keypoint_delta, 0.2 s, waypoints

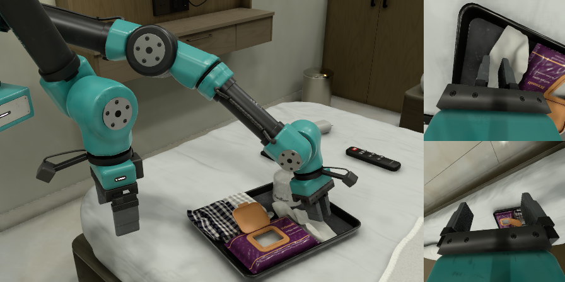R -169 435 633, 0 100 0, -47 0 88, 94. L 245 629 891, 27 95 -15, -74 11 -67, 20. Camera 1170, -1 44 90, 100 2 0

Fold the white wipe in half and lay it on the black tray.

L500506500497500497503499503
